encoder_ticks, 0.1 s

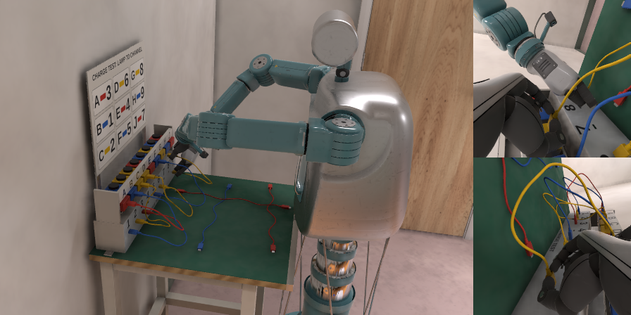R joints 97 37 -132 83 10 9 30, 585 -165 53, 57 4 -82, -4 100 2, 4, tips 18 33 107, 19 58 108, 7 45 62. L joints 97 3 -112 73 66 -23 -11, 584 -114 145, 59 -3 -81, 3 100 -2, 4, tips 17 -34 107, 18 -59 108, 6 -45 62. Torso joints 317. Base. Camera 155 1277 847, 13 -89 -43, -98 -17 5
3155,2466,550,2995,2167,2149,2393,4,18,33,107,19,58,108,7,45,62,3149,2084,779,2883,2798,1789,1918,4,17,-34,107,18,-59,108,6,-45,62,317,0,0,2048

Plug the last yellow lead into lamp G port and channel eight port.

3154,2467,551,2997,2167,2147,2392,0,18,40,103,20,50,103,7,45,63,3149,2084,778,2880,2800,1789,1916,0,18,-41,102,19,-51,104,6,-45,62,317,0,0,2048
